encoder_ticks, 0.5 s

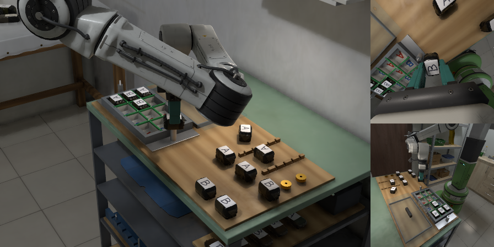R joints 42 62 -100 114 -119 93 97, 656 137 128, 0 0 -100, -39 -92 0, 36. Torso joints 493. Base. Camera 73 -993 871, 41 75 -52, 88 -47 1
2522,2757,907,3346,693,3102,3156,36,493,0,0,2048

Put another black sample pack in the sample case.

2416,2791,912,3288,723,3065,2957,34,493,0,0,2048
